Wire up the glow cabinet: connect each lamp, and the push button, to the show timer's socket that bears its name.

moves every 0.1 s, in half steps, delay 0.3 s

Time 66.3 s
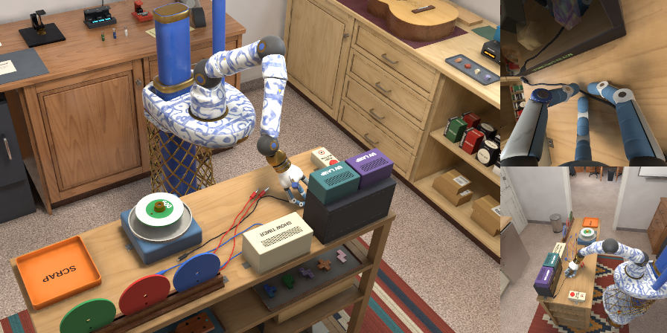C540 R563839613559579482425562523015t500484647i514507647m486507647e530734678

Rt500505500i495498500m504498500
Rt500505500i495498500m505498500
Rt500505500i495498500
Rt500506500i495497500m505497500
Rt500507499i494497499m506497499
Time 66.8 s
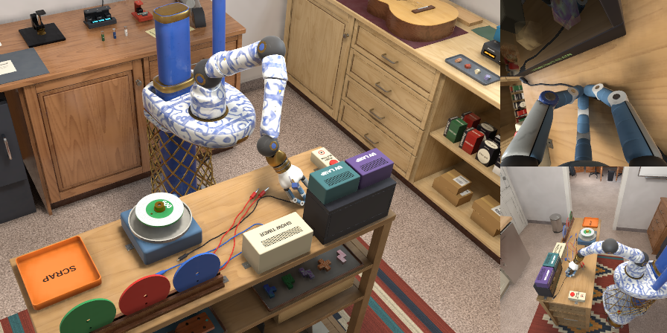C540 R563839613559579482425561523001t500492647i508504647m492504647e530734678

Rt500507498i493496498m507496498
R504504496t500509496i491495495m509495495
R504500496t500515491i483490489m517491489
R504492496t500521488i476486483m523487483
R502484496t500522487i475485481m524485482
R500488498
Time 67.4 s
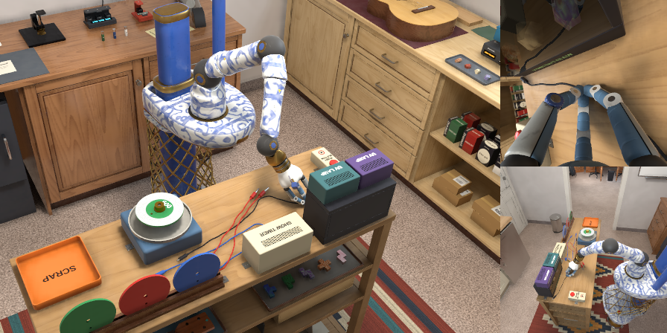C540 R563839612559579482425562523000t500494649i506504649m494504649e530734678

hold
hold
Rt500501498i498498498m502498498
Rt500500498i499499498m502499498
Rm502499498
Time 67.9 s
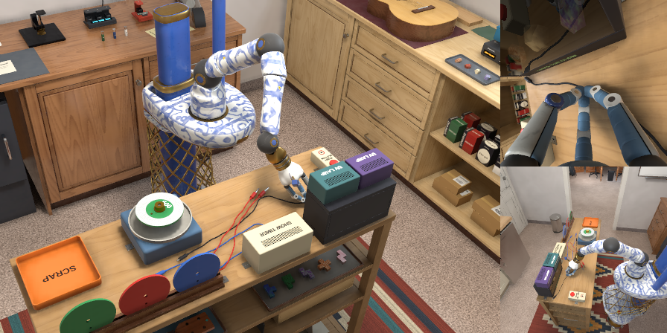C540 R563836613559579482425561523000t500495648i505504649m494504648e529732679

Rt500504498i495497497m505498497
Rt500506497i493496496m507496496
hold
R506500498506506500500t500500498i498499497m502499497
R508498504512514498500t500492499i506504499m494504499
R516492514526530496500t500486499i511507499m489507499
R522486522540546495500i511506500m489506500
R526484522548558493500
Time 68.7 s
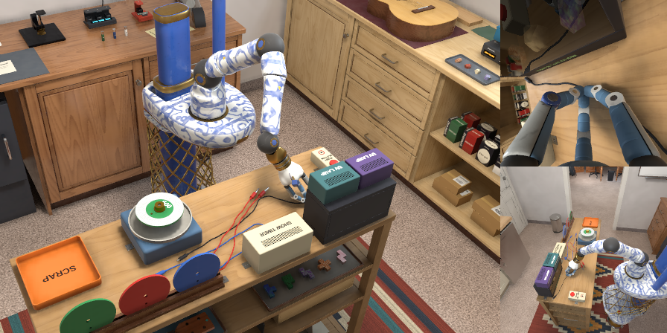C540 R563836613559579482425561525000t500493647i507504648m493504647e529732679

R530484522552562491500e489468534
R532488519554562491500i501500500m499500500e494474530
R536492515556564491500
R540498511556564491500t500501500
R542502505554562491500
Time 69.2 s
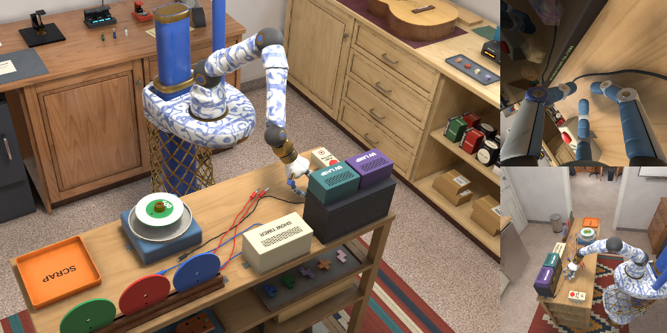C540 R569832619557581487453545576026t500479646i518511647m482511646e529728684

R544506499554564491500
R546510495554564491500
R548512491550560491500
R546512491546554493500
R534510493534538495500
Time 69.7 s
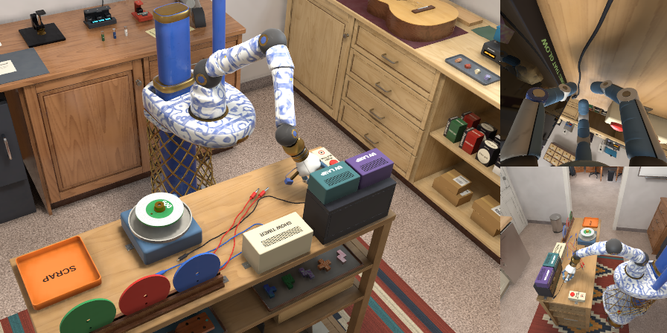C540 R579831622558581495509500600026t500480646i518511647m482510646e532732683

R520506494520524496500
R508506494
hold
R504502496500500500500
hold
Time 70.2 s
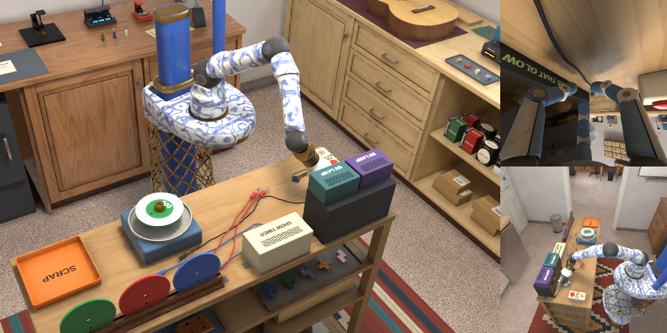C540 R588833621561579498541470586025t500480646i518511647m482510646e534736681

R502502496
hold
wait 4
R504508494
R504514492
R506520490
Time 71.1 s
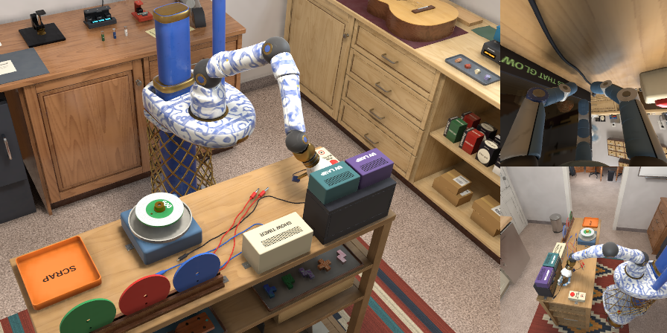C540 R588833621561579498542469585025t500480646i518511647m482510646e534736681

R506524490
R504526492
R504522494
R504514496
R502510498
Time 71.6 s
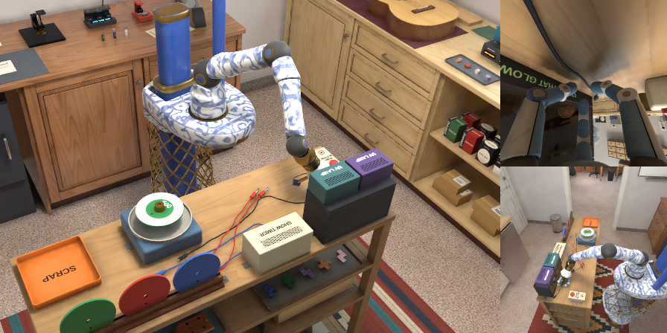C540 R588837620561579498542469585025t500480646i518511647m482510646e535739679

Rt500499501
Rt500498501
R504508498
hold
Rt500500501i499498500m502499500
Rt500503501i497497500m504498500
hold
Rt500503500i497497500m504498500
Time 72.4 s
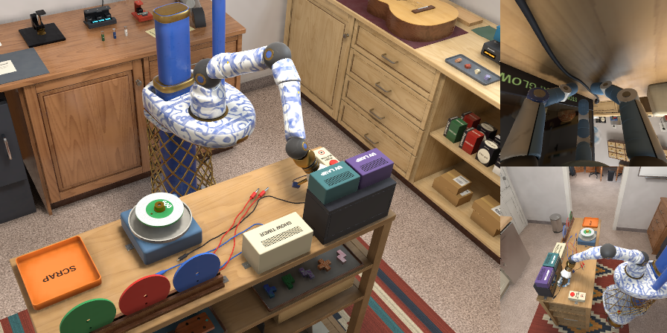C540 R588839619561579497542470585024t500481646i517511646m482510646e535740679

Rt500504500i497498500m504498500
Ri497498500m504498500
Rt500503501i497498501m504497500
Rt500503501i497498501m504497500
Rt500504501i496497500m504497500
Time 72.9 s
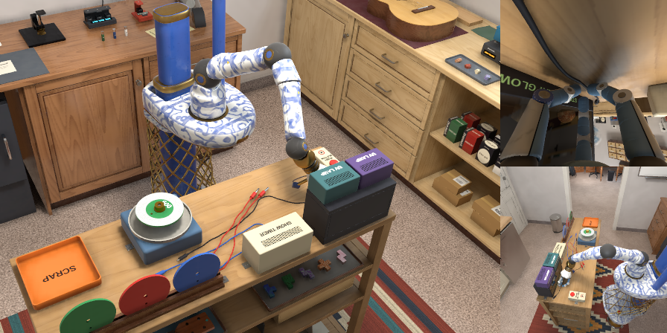C540 R588839619561579498542470585010t500488646i512507646m488507647e535741679

Rt500504500i495497500m505498500
Rt500505500i495497500m505498500
Rt500505500i495497500m505497500
Rt500506500i494496499m506496499
Rt500504499i496497498m505497498
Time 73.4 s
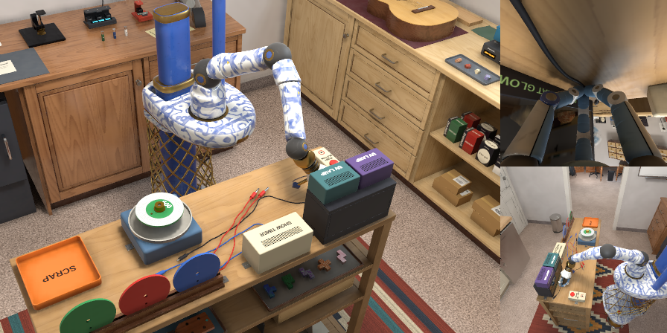C540 R588839620561579498542470585001t500493647i507505647m492505647e535741679

Rt500508496i491494495m510494495
Rt500512493i486491491m514491491
Rt500513493i484490490m517490489
hold
R502502496m516490490
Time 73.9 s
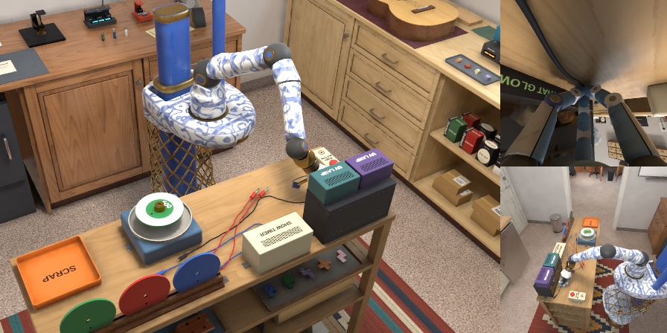C540 R588839620561579498542470585000t500495648i506504648m493504649e535741678

hold
R504502496t500511494i486491491m514491491
Rt500508496i490493494m511493494
Ri491494495m510494495
hold
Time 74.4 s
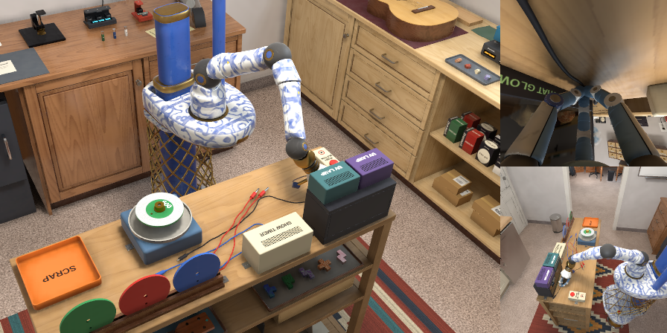C540 R588839620561579498542470585000t500495648i505504648m494504649e535741678

Rt500508496
R500504496
R498502496
R494502498
R488502498e490472518
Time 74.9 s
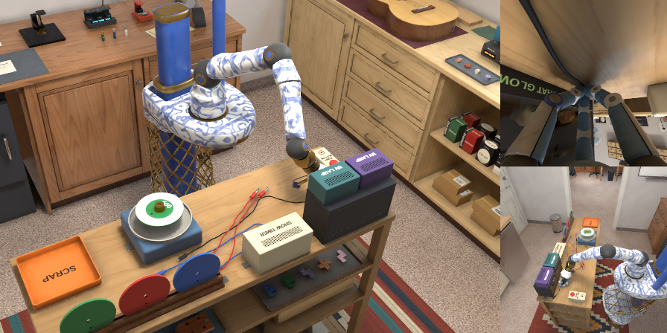C540 R588839620561579498542470585000t500495648i506505649m494505649e535741678

R480502500500502500500t500509496i489493494m511493493
R474502502500504500500t500510495i488492492m512492492
R466502505500508500500i487491492m513491492
R462502507500510500500t500511494i486491491m514491491
R458502511500510500500t500512493i485490490m515490490
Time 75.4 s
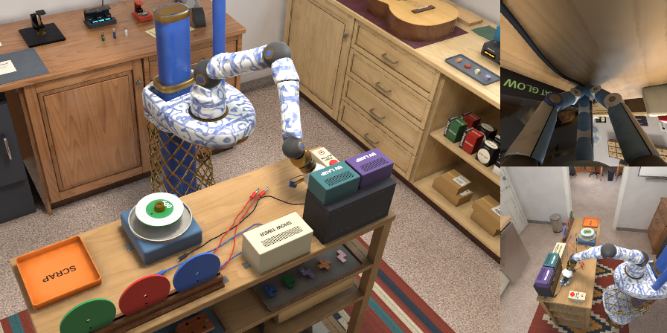C540 R585839620561579497543469585000t500495648i506505649m494504649e535740679

R458504511502510500500t500513493i484490490m516490490
R460504513502510500500
R462504515500508502500
R464502517500508502500
R462502519500508500500
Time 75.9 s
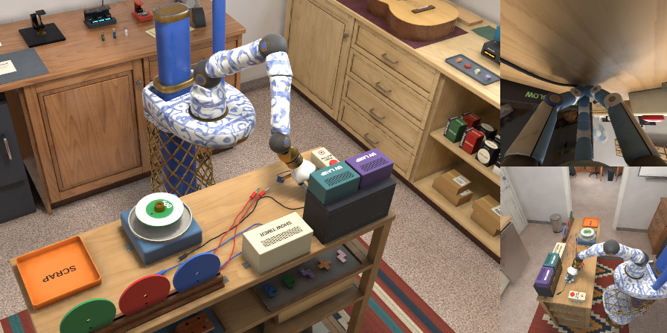C540 R574839623561578492550469581000t500495648i506504649m494504649e531733681

R462502519500508500500t500501499i498498498m503498498
R462504517502510502500t500500499m502498498e480464526
R464504519502510502500i498498498
R464502519500508500500t500503498i496498497m504498497
R464502517500508500500t500504498i495497497m506497497
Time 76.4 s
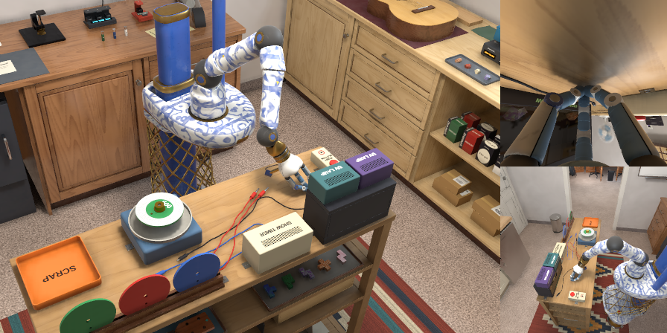C540 R562839629560579486557469576000t500493648i507505649m493505649e527727684

R466504517500508500500t500505497i494496496m507496496
R474504514
R482502510i493496496
R488504504502502502500m507496496
R494502500t500505498
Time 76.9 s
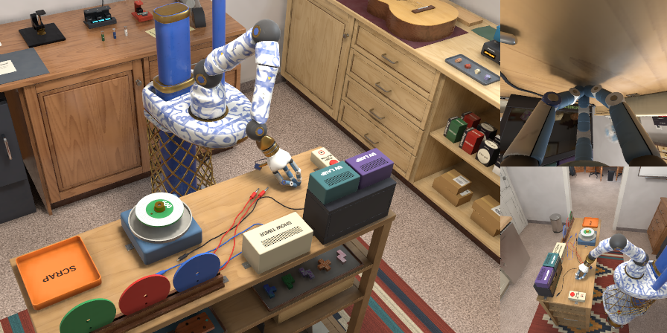C540 R553839635559578482562469572000t500494647i506504648m493504648e525723687

hold
hold
hold
R508500494500498500500t500503498i495497497m505497497
R520494488500498502500t500495499i502501498m498501498
R542484477500496504500t500488499i510505499m491506499
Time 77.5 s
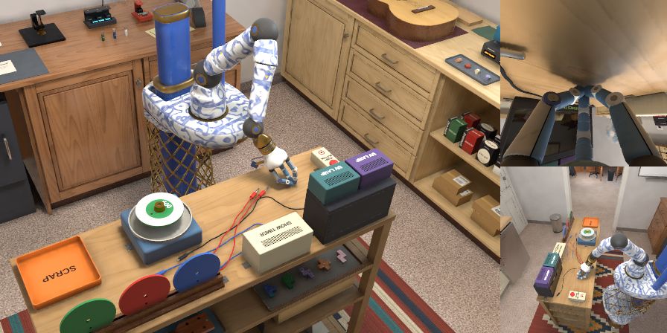C540 R551838636559579482563469571000t500494647i506504648m493504648e524722687

R565474467502492506500t500486499i512507499m489507499e492482524
R581472463502490508500t500490500e500488524
R589474465502490510500e508494524
R594482474500492508500i502501500m498501500
R596492480500492508500
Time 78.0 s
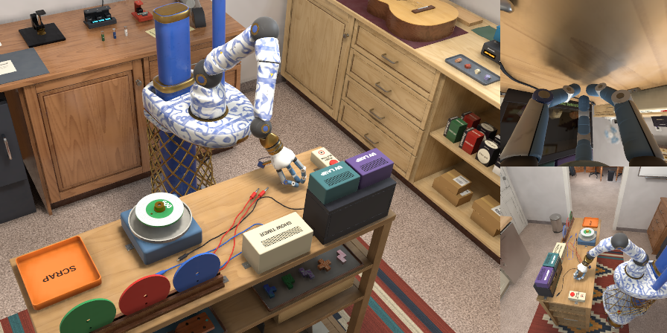C540 R559835632557580485561470573016t500483646i513508646m487508647e524722688

R598500490502492508500t500501500i499499500m500499500
R596506496502492506500
R590512501500492504500
R582514503500492504500
R560512503500496504500
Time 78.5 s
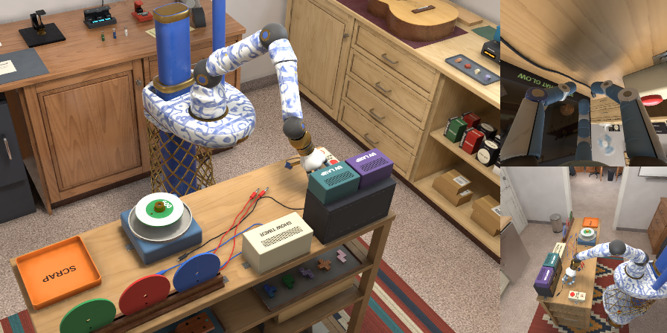C540 R585831627551586491557474578026t500479646i518511646m482511646e535732690

R534508501500498502500
R516504498
hold
hold
hold
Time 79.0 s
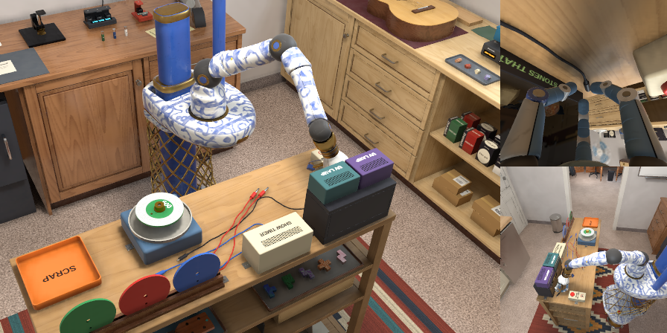C540 R599834628548588494554476581025t500480646i517510646m482510646e541739691

hold
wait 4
R506508496
R510516496500498500500
R512524496
R510528498500498500500
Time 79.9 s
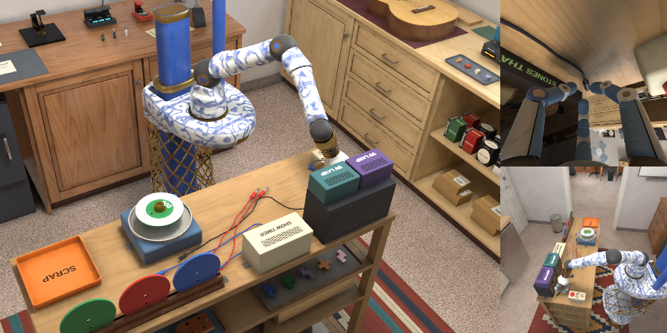C540 R600834628548587494554476581025t500480646i517510646m482510646e541739691

R508522498
R506512496
hold
R502504496
hold
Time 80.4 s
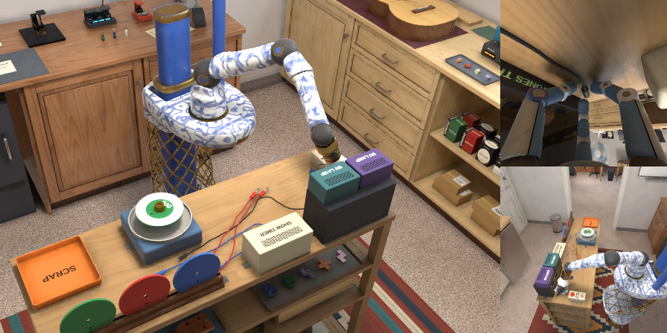C540 R602839628548587495553476581025t500480646i517510646m482510646e542742689

hold
Rt500504501i497498500
hold
Ri497498500
Rt500502500i496498500
Ri496498500
Rt500502500i496498500
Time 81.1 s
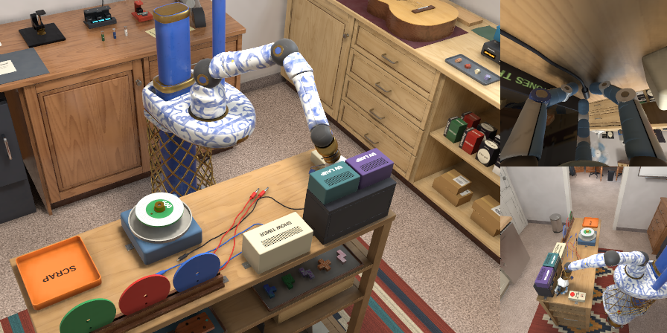C540 R601839628548587495553476581021t500483647i515509646m482510646e542742689

Rt500501501
hold
hold
Rt500501500
hold
